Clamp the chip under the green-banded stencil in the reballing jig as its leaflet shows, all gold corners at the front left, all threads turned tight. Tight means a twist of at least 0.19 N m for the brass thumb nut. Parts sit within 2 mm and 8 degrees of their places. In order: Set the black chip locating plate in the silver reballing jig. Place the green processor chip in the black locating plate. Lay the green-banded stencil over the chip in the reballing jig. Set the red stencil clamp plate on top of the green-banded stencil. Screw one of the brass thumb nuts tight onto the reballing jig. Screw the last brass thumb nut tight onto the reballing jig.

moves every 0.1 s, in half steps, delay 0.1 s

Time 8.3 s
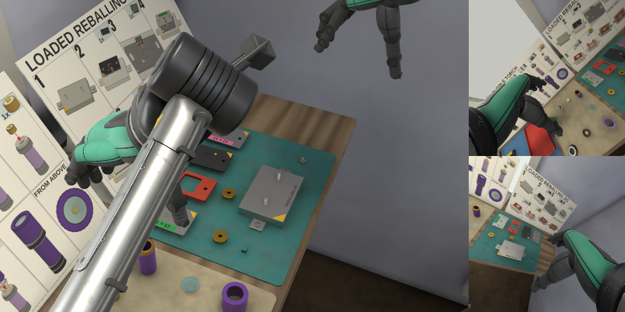C542 R546594408501600500420500560096t515488623i521606624m504606625r487607622l472604602e645575385 L475602346500600500580500440096t515512623i521394624m504394625r487393622l472396602e469581254

hold
B503505506
B509516520
B516528535
B519535543
B518533540
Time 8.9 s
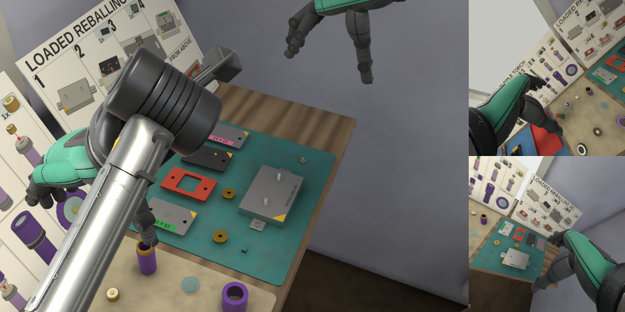C542 R525594400500600500416500554096t515488623i521606624m504606625r487607622l472604602e625575385 L460602333500600499585500447096t515512623i521394624m504394625r487393622l472396602e461581241

B512521526
L514494503
hold
hold
hold
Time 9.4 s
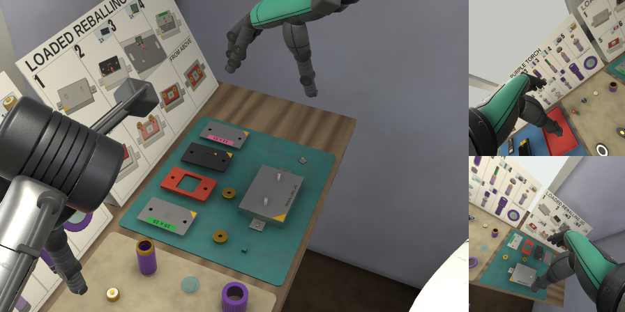C542 R515594396500600500413500550096t515488623i521606624m504606625r487607622l472604602e615574384 L453601325500600499587500451096t515512623i521394624m504394625r487393622l472396602e457581233

hold
hold
hold
hold
hold
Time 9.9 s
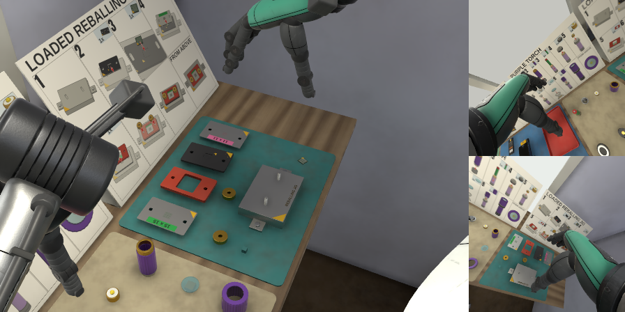C542 R513594395500600500413500550096t515488623i521606624m504606625r487607622l472604602e615574384 L452602324500600500587500451096t515512623i521394624m504394625r487393622l472396602e457581232

hold
hold
Rr500499500
Ri501500500m501500500r500480501l501492504
Ri502500500m502500500r501448487l503463506
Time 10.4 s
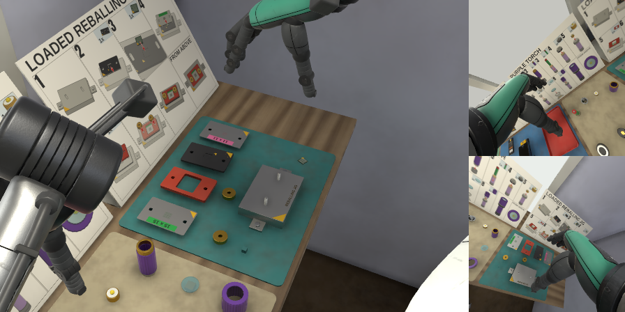C542 R513594395501600500413500550096t515488623i521606624m504606625r487602622l472603603e615575384 L451602324500600500587500451096t515512623i521394624m504394625r487393622l472396602e457581232

Ri502500500r502437457l507439486
Rr502458447l506446460
Rr502486461l505473456
Rr501499487l501496474
Rr500500498l500500491
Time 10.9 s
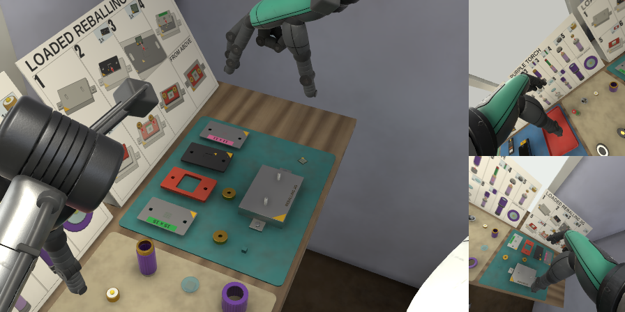C542 R513594395500600500413500550096t515488623i523606624m506606625r490540569l479538565e615575384 L452602324500600500587500451096t515512623i521394624m504394625r487393622l472396602e457581232

R500502502r500500498
R493516512r500500498l500500498
R486534525r500500498l500500498
R477558541500498500500r500500498
R470576554500494500500l500500498
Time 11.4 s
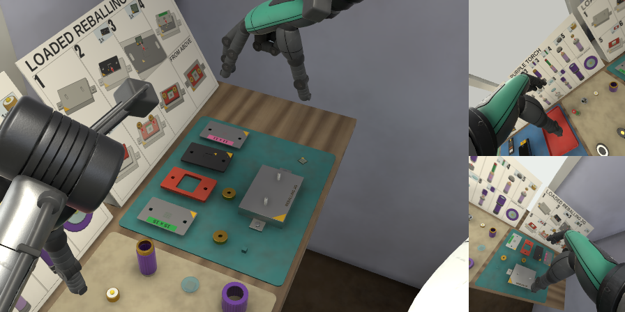C542 R511600399501600500413500549096t515488623i523606624m506606625r490540567l479538561e614576385 L452602324500600500587500451096t515512623i521394624m504394625r487393622l472396602e457581232

R465590566500492502500
R463596572502492502500
R463600574502492502500l500501499
R461600574502492502500
R461600574502492504500
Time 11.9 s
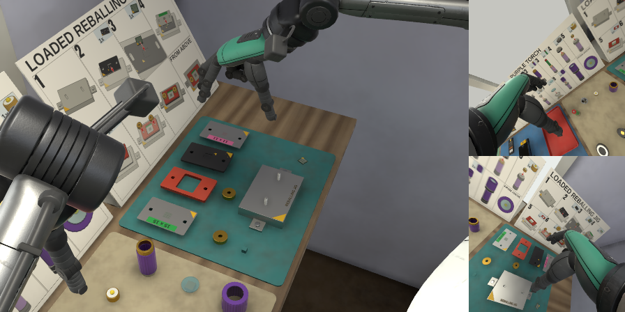C542 R501625417501600500409501542096t515488623i523606624m506606625r490540566l478539560e605573388 L452602324500600500587500451096t515512623i521394624m504394625r487393622l472396602e457581232

R463602572502490504500
R470600564502492504500
R474598554502494502500
R481586539502496502500
R486574525
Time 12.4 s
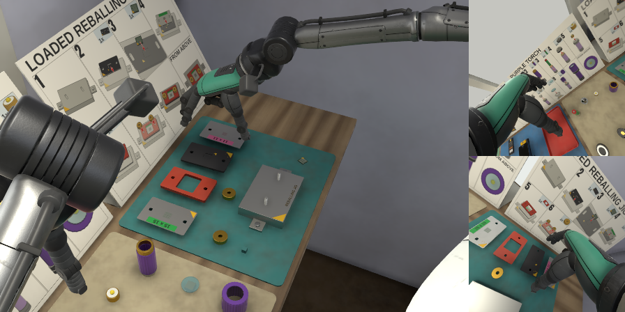C542 R493650431500600500407500536096t515488623i523606624m506606625r490540566l478539559e589575392 L451602324500600500587500451096t515512623i521394624m504394625r487393622l472396602e457581232

R493556512
R498542506
R498522502
hold
hold
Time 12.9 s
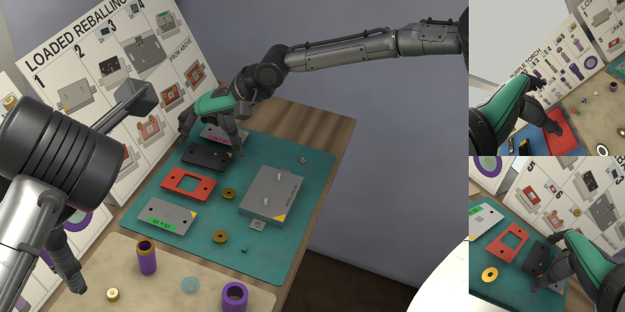C542 R491659433499600501407499535096t515488623i523606624m506606625r490540566l478539559e585578393 L452602324500600500587500451096t515512623i521394624m504394625r487393622l472396602e457581232

hold
R494506498500498500500
R488516495
R488526497500500502500
R492528499502500502500
R498526500
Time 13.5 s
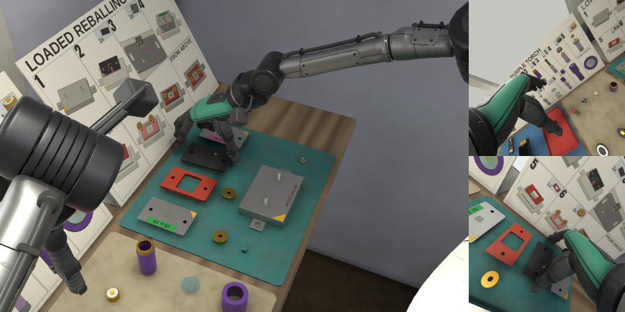C542 R489664432498600501406498535096t515488623i523606624m506606625r490540566l478539559e582579393 L451602324500600500587500451096t515512623i521394624m504394625r487393622l472396602e457581232

R500518498
R500510500
hold
hold
hold
hold
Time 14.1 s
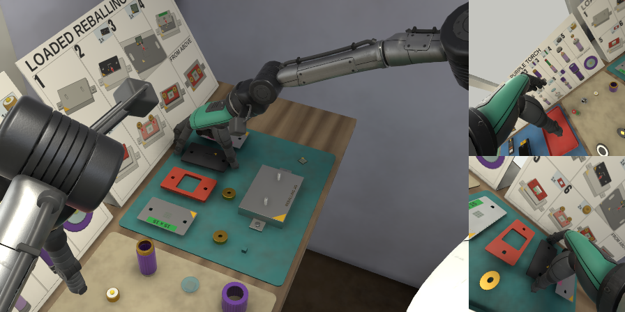C542 R489667432498600501406498535096t515488623i523606624m506606625r490540566l478539559e581580393 L452602324500600500587500451096t515512623i521394624m504394625r487393622l472396602e457581232

Rt500503501i500494501m500497500
Rt500505501i500492501m500495500
Ri501493501
Rt500505501i501495500m500495500
Rt500501500i501500500m500495500
Rm500495500
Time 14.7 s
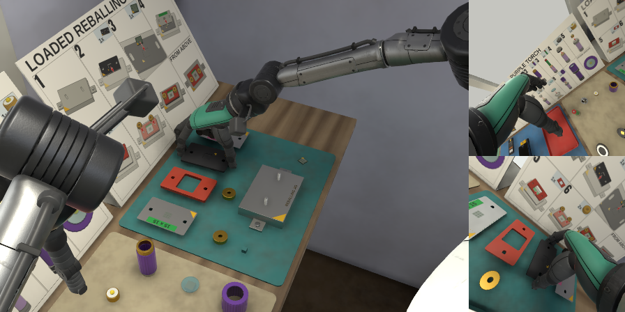C542 R489667432498600501406498535091t515492624i524598625m506599625r490540566l478539559e581580393 L452602324500600500587500451096t515512623i521394624m504394625r487393622l472396602e457581232

Rm500495500
Rt500505501i499498500m500499500
Rt500512502i499494501m500497500r500500498l501500499
Rt500519503i499491501m500493500r500500497l501500497
Rt500520502i500490501m500491500r500500497
R502494498i500489501m500490500r500500497l501500497
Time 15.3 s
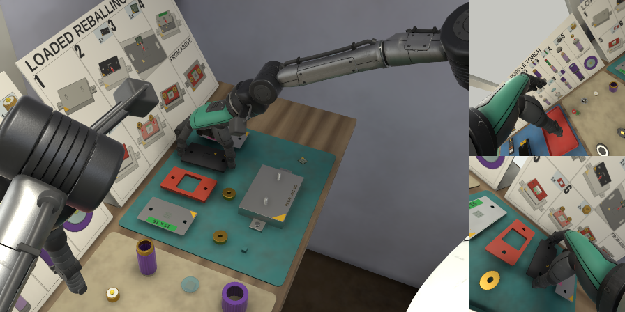C542 R489667432498600501406498535088t515495625i524597625m506598625r490540564l479539558e581580393 L452602324500600500587500451096t515512623i521394624m504394625r487393622l472396602e457581232

R500488498500502500500r500500497l501500498
R500472498500506500500r500500497l500500498
R500458496500514500500r500500497l500500498
R505454490498530500500e485426479
R513460485498546498500r500501497l500501498
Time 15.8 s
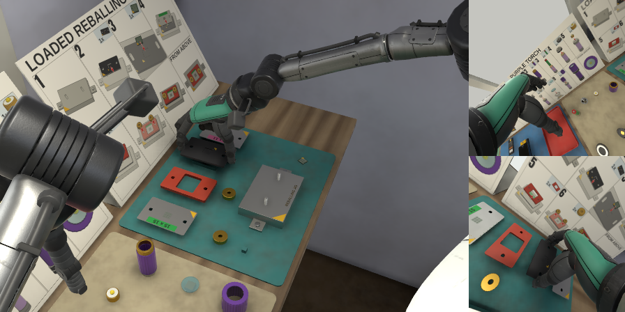C542 R489661432498600501409497541087t515495624i524597625m506597625r490540560l479540554e581572391 L452602324500600500587500451096t515512623i521394624m504394625r487393622l472396602e457581232

R521464483498554498500
R529478480500554498500e457414453
R534490474500550498500r499501499l500501498e494456474
R536498472498552498500e524492498
R540500469498560498500e539514511
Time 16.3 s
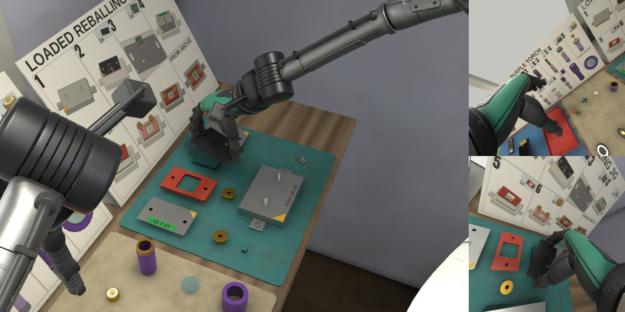C542 R496654427499600502436498577087t515495624i524597625m506597625r490541557l478541552e576555383 L451602324500600500587500451096t515512623i521394624m504394625r487393622l472396602e457581232

R545498461500570498500t501519502i499490501r500502499e531514510
R549500457500576498500e510508505
R549498457500578498500e500510506
R551500455498580498500e490510505
R551502455498578498500e480502501
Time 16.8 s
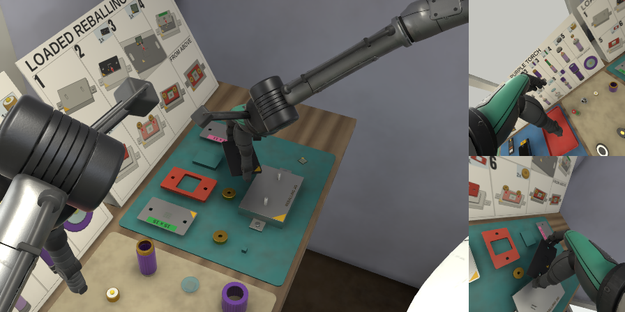C542 R508654418499600502494498600087t515495624i524597625m506597625r490543556l478541551e580558385 L451602324500600500587500451096t515512623i521394624m504394625r487393622l472396602e457581232

R551506457498568498500e478496497
R549510459498554498500
R538516469498532498500
R523522480
R511518491
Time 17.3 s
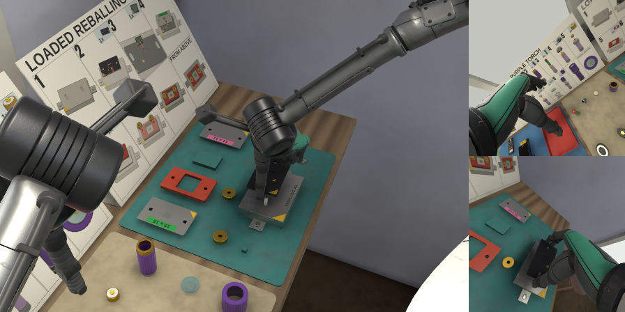C542 R519656409500600502539498592087t515495624i524597625m506597625r490543556l478541551e578558385 L452602324500600500587500451096t515512623i521394624m504394625r487393622l472396602e457581232

R504508496498500498500
R500500498
hold
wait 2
R500500498500502500500
R498502498
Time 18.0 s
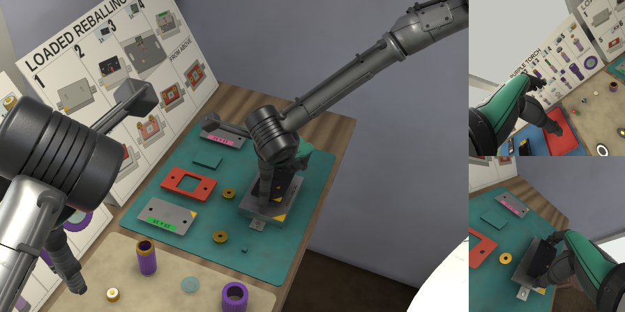C542 R520658408501600502539498592087t515495624i524597625m506597625r490543556l478541551e577558385 L452602324500600500587500451096t515512623i521394624m504394625r487393622l472396602e457581232

R498502498500502500500
R498504498
R500506498
R500508500
R500508500
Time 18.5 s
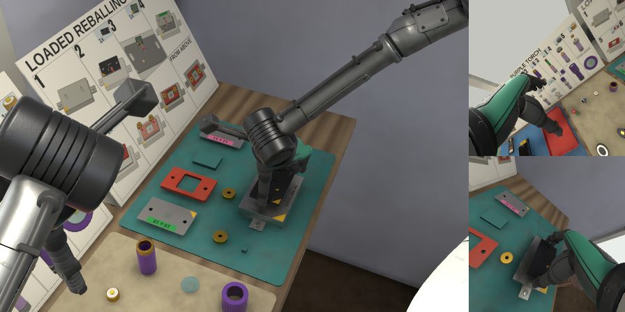C542 R520659408501600502541498591087t515495624i524597625m506597625r490543556l478541551e576559385 L452602324500600500587500451096t515512623i521394624m504394625r487393622l472396602e457581232

R500508500
R500506500
R500506500
R500506498
hold
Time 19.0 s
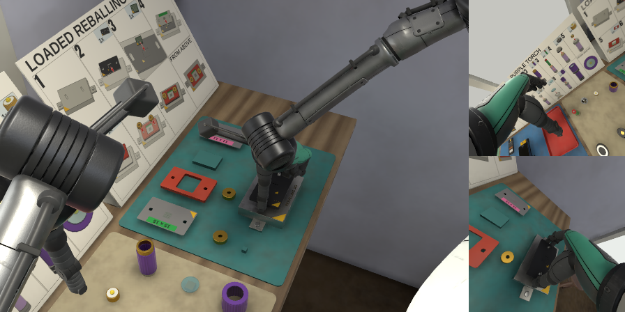C542 R520661408501600502540498591087t515495624i524597625m506597625r490543556l478541551e575559385 L452602324500600500587500451096t515512623i521394624m504394625r487393622l472396602e457581232

hold
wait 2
R500498500t501514502i499492501m500493500
R500496500t500504501i500497501m500498500
R500494500t500499500i500501500m500501500
R500492498t500499500i500501500
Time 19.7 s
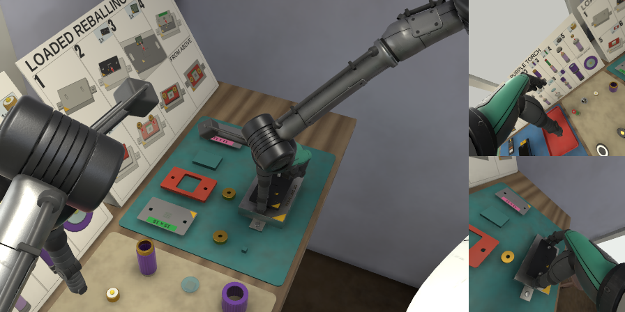C542 R520661408501600501540498591089t515494624i524597625m506598625r490543556l478541551e575559385 L452602324500600500587500451096t515512623i521394624m504394625r487393622l472396602e457581232

R500482498t500499500i500502500m500502500
R500470498t500498500i500502500m500502500
R500462500t500495499i500506499m500506500r500499501l500499501
R502464500i500507499m500507500r500500503l501498503
R502476500i500505499r500499504l501498505
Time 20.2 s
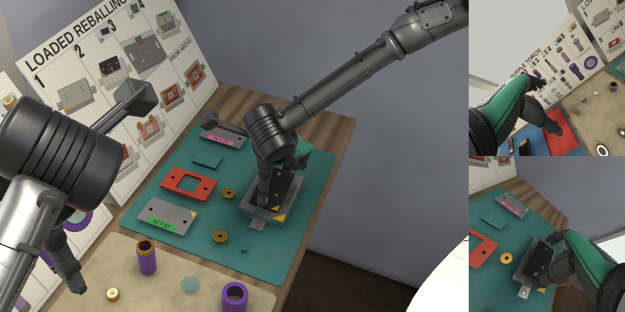C542 R520655408501600502541498591096t515490624i524603625m506603625r490542557l478541551e579557384 L452602324500600500587500451096t515512623i521394624m504394625r487393622l472396602e457581232

Rr500498507
hold
Rr500499504l500501503
Rr500500501l500500502
Ri498500500m500493500
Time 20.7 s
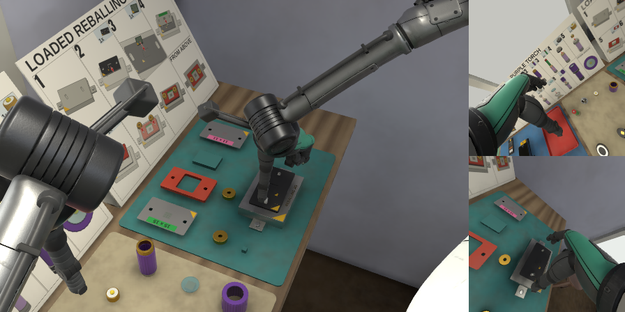C542 R520653408501600501541498591096t515488623i524606624m506607625r490540564l479539557e579556384 L451602324500600500587500451096t515512623i521394624m504394625r487393622l472396602e457581232

Ri496500500m499467494
Ri493500500m499444473r500500501
Ri493499500m500449457l500500501
Rm501472461r500500502l500500502
Rm501492478r500500501
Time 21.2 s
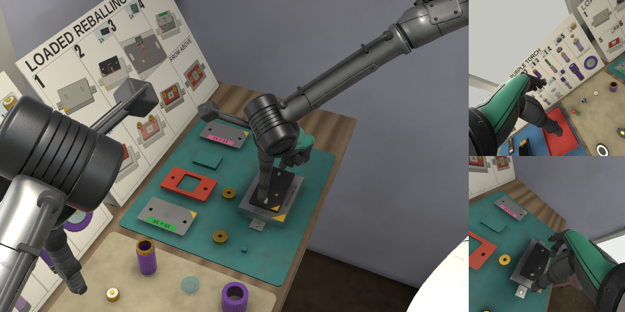C542 R520653408501600502541498591074t515488623i516606624m505547591r490540565l478539558e579556384 L452602324500600500587500451096t515512623i521394624m504394625r487393622l472396602e457581232

Rm501497492
Rm500499494
R502500502500498500500t500502501i500498501m500500496
R509500515500484500500t500508501i500492501
R516500525500468502500t500512501i500489501
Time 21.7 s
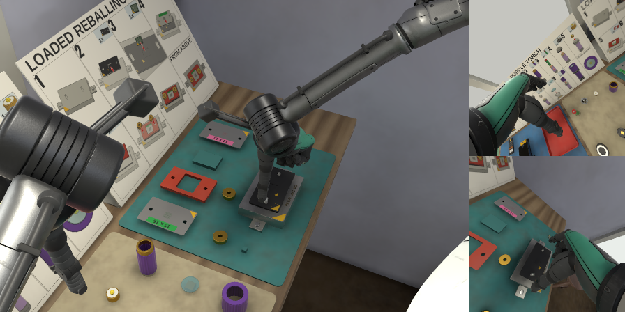C542 R520653408501600502539498592070t515489623i515604624m506543575r490540566l478539560e581557384 L451602324500600500587500451096t515512623i521394624m504394625r487393622l472396602e457581232

R518500527500446502500t500513501i500488500e572504497
R517502521500428502500i500487491e583504492
R513500517500418500500i500486485e585502486
R511500515500418500500t500501497i501488484e576496479
R511500517502418502500t500505493i501490490e558484472
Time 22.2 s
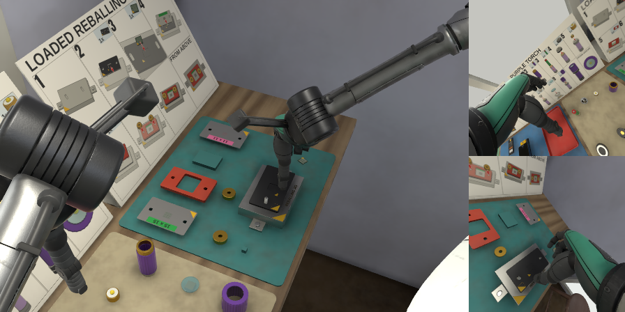C542 R524653415500600501484499599044t515503625i515580614m506544574r490540566l478539560e601557382 L452602324500600500587500451096t515512623i521394624m504394625r487393622l472396602e457581232

R513502517502418502500t500510486i501490497e536474468
R513500519500418502500t501511484i501494500
R517500519500420500500t501510488i501495500
R514496523502426502500t501510494i501497500
R510494523502430502500t501510498i500497500e379440478
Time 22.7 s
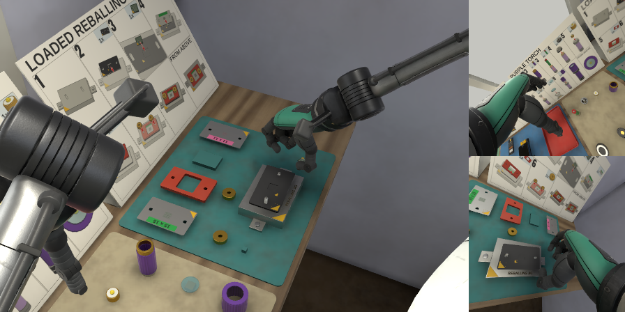C542 R528654419500600501423499564024t516517608i517569608m506544574r490540566l478539560e597545374 L452602324500600500587500451096t515512623i521394624m504394625r487393622l472396602e457581232

R505496518500428502500t500500499i500498499e416482500
R509500515498422500500t500501499i501495498m500500498r500500498l501500498e476522522
R515504517498418502500t499500500i500499500m500500499r499500500l501500500e514546537
R517502519498418500500t500502500i500501500m500500501r500500501e513552541
R517500519498418500500t500503500i499502501m500500501r500500501l500500501e495552540
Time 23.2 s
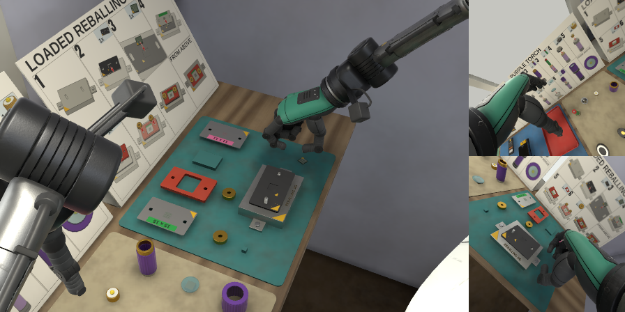C542 R530654424499600501400499501016t516523606i518565607m506544573r490540565l479539559e588549379 L452602324500600500587500451096t515512623i521394624m504394625r487393622l472396602e457581232

R513500519500418500500t501503499i500497499m500500499r500500499l500500499e481552539
R513502519500418500500t501502500i500500501m501500500r500500499l500500501e473558538
R513502519500420500500t500502500i500498500m500500499l501500500e462558535
R513508519500420500500t500501501i500502501m500500501r500500501l500500501
R511508517500418502500
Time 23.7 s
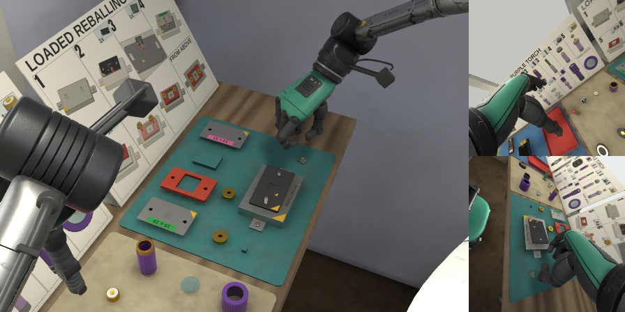C542 R533655429500600500425500434013t517527606i517565608m506543573r490540565l479539560e580563388 L452602324500600500587500451096t515512623i521394624m504394625r487393622l472396602e457581232

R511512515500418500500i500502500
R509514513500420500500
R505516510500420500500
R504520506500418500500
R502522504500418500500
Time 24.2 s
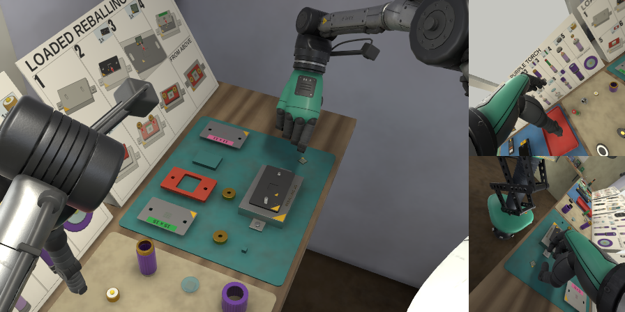C542 R535658433499600500488500401013t517527607i518567608m506543574r490540566l478539560e566578391 L452602324500600500587500451096t515512623i521394624m504394625r487393622l472396602e457581232

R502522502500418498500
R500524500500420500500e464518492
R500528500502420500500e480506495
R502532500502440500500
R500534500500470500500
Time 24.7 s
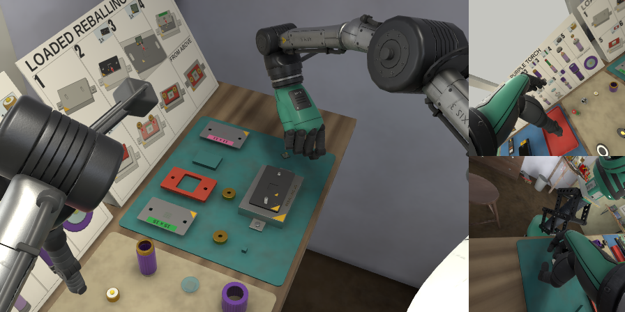C542 R536665433500600500556500417013t517527607i517567608m506543574r490540566l478539560e558583389 L452602324500600500587500451096t515512623i521394624m504394625r487393622l472396602e457581232

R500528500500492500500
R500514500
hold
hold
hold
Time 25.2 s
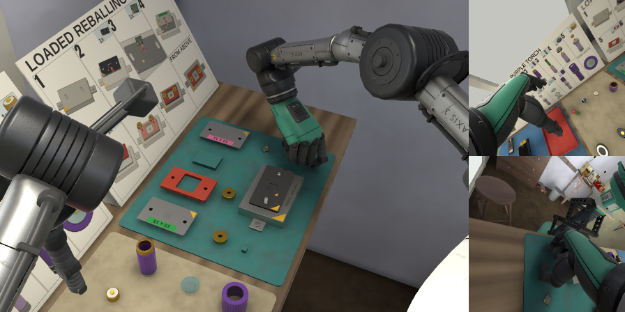C542 R536670433500600500562500422013t517527607i517567608m506543574r490540566l478539560e556585389 L452602324500600500587500451096t515512623i521394624m504394625r487393622l472396602e457581232

R500498500500502500500
R500484500500516500500
R500472500500534500500
R500468500500554500500
R498474500500568500500
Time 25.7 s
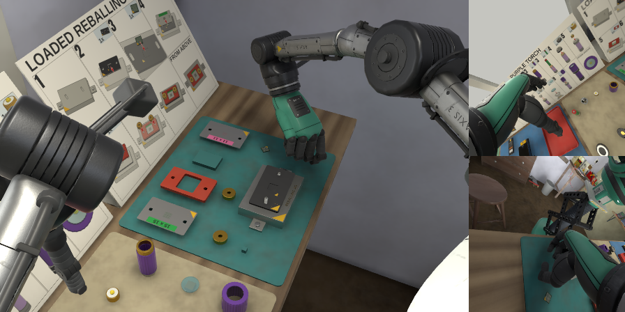C542 R535665433500600500544500410013t517527607i517567608m506543574r490540566l478539560e559584390 L451602324500600500587500451096t515512623i521394624m504394625r487393622l472396602e457581232

R496478502500576500500
R494480504500576500500
R492482503500576500500
R490484505500578500500
R487486507500578500500
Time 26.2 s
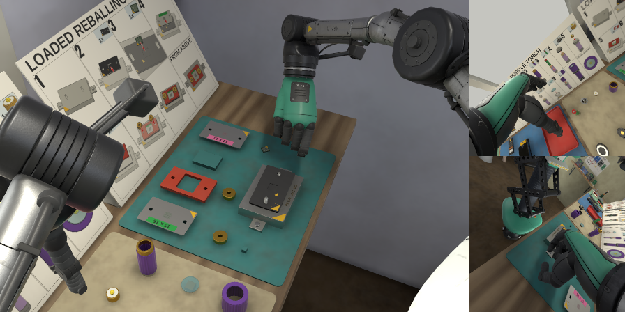C542 R534661434500600500477500403013t517527607i517567608m506543574r490540566l478539560e570581392 L452602324500600500587500451096t515512623i521394624m504394625r487393622l472396602e457581232

R483488507500578500500
R481492509500576500500
R481496509500576500500
R481498509500576500500
R481498509500578500500
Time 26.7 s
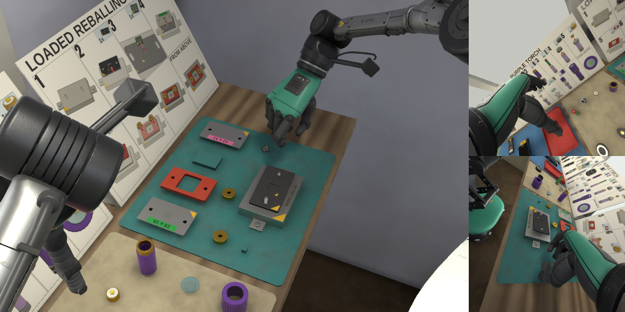C542 R529659437501600500420500439013t517527607i517567608m506543574r490540566l478539560e583573391 L452602324500600500587500451096t515512623i521394624m504394625r487393622l472396602e457581232

R481498509502578500500e535458484
R481500509502578500500e525456482
R481502509502576500500e511456481
R481502511502576500500e503458480
R483504511500576500500
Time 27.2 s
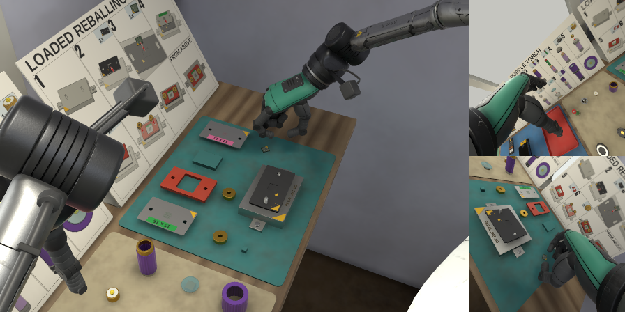C542 R524659439500600500400500504013t517527607i517567608m506543574r490540566l478539560e588562387 L452602324500600500587500451096t515512623i521394624m504394625r487393622l472396602e457581232

R485506511500578500500
R485510509502578498500
R487514507502578498500
R490516505502576498500
R494518504500574498500
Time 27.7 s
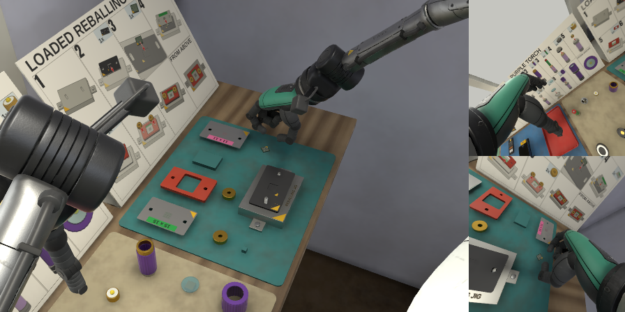C542 R521662441500600500426500567013t517527607i517567608m506543574r490540566l478539560e579554382 L452602324500600500587500451096t515512623i521394624m504394625r487393622l472396602e457581232

R494518504500568498500
R496518504502560500500e437498488
R496520502502548498500e470510500
R500528498500530498500e503522516
R502530498500514498500e516530523
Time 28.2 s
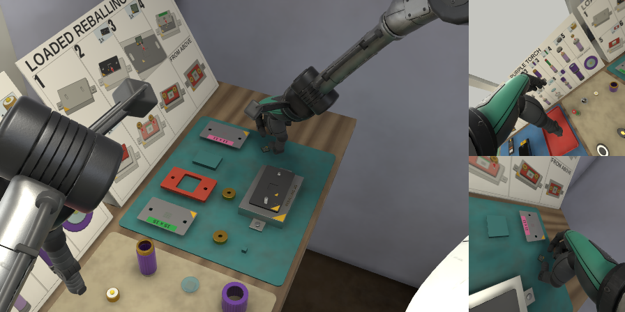C542 R520668441500600500465500594013t517527607i517567608m506543574r490540566l478539560e567554381 L451602324500600500587500451096t515512623i521394624m504394625r487393622l472396602e457581232

R500518500500504500500e519520517
Re512508507
hold
hold
hold
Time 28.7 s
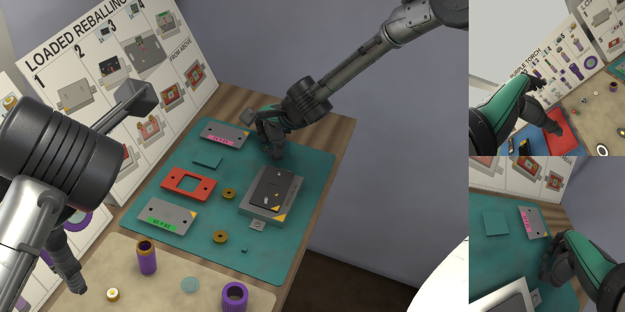C542 R520670441500600500466500594013t517527607i517567608m506543574r490540566l478539560e569557383 L451602324500600500587500451096t515512623i521394624m504394625r487393622l472396602e457581232

R502496500
R500482500e506490494
R500462500e515478489
R498440500e523466482
R498430500e533466482
R496462500e534492498
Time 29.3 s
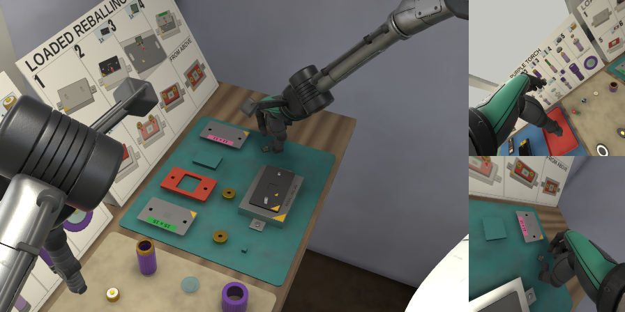C542 R520661442500600500467500594013t517527607i517567608m506543574r490540566l478539560e574551380 L452602324500600500587500451096t515512623i521394624m504394625r487393622l472396602e457581232

R496506502e529522518
R496542504e524544530
R498552504e522550532
R500548500e518548527
R500532498e517536519
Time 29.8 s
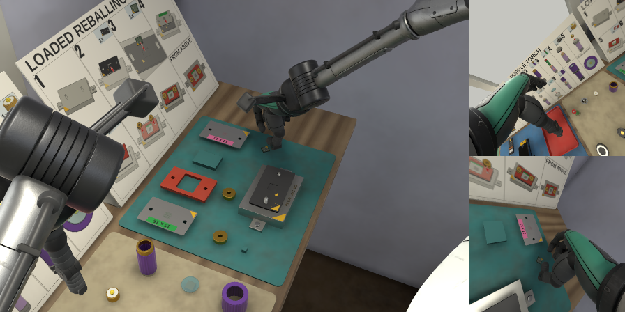C542 R519666442501600500467501594013t517527607i517567608m506543574r490540566l478539560e580560386 L451602325500600500587500451096t515512623i521394624m504394625r487393622l472396602e457581232

R502516498e509520511
R500504500e502504502
hold
hold
R500500500
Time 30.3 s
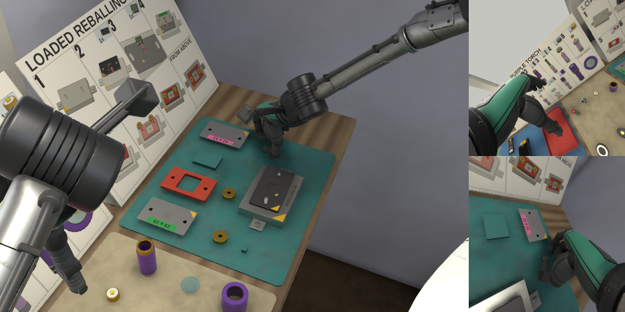C542 R519669442500600500467500594013t517527607i517567608m506543574r490540566l478539560e581562387 L452602324500600500587500451096t515512623i521394624m504394625r487393622l472396602e457581232

R502502500500498500500
R504506502500496502500
R502510502500496502500
R502514500
R500510500
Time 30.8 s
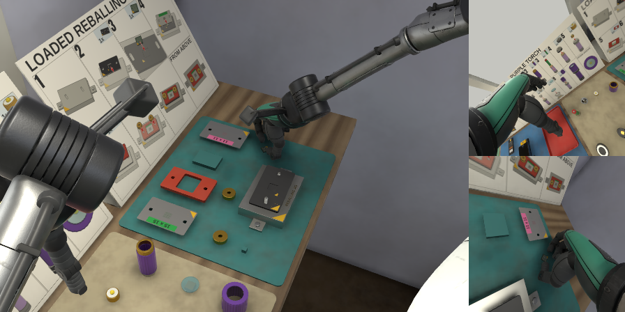C542 R519671442499600500465500594013t517527607i517567608m506543574r490540566l478539560e582564388 L452602324500600500587500451096t515512623i521394624m504394625r487393622l472396602e457581232

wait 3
Rt500499500
hold
Ri499500501
hold
Rt501503500i500498501
Rt500505500i500495501
hold
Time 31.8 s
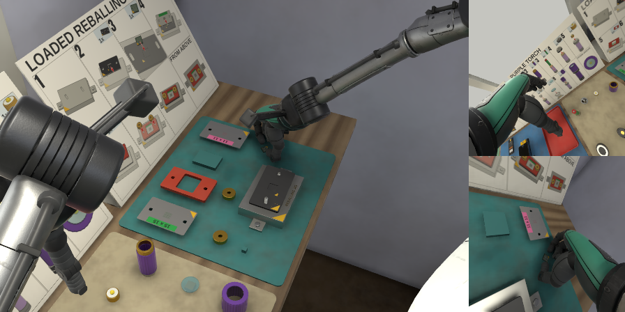C542 R519671443499600500465500594011t518529607i517566608m506543574r490540566l478539560e582564388 L452602324500600500587500451096t515512623i521394624m504394625r487393622l472396602e457581232

Rt500503500i501495500
R502504498500500498500t500502500i500495500
Ri500495500
Rt500502500i500495500
Rt500503500i500495500
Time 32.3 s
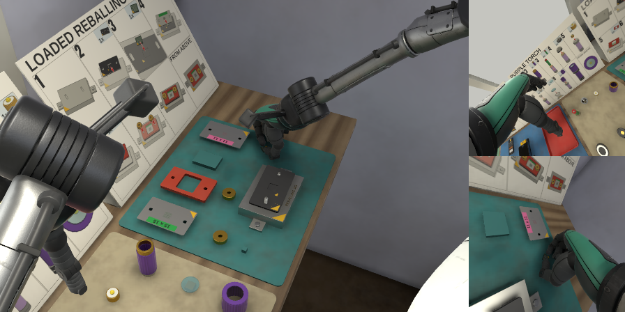C542 R519671443500600500465499594004t517533607i518559608m506543574r490540566l478539560e581564388 L452602324500600500587500451096t515512623i521394624m504394625r487393622l472396602e457581232

R502502498t500503500i500495500
Rt500500499i500498499
Rt501503497i501496497m500500497r500500497l501500498
hold
Rt501505498i501496498m500500497r500500497l501500497
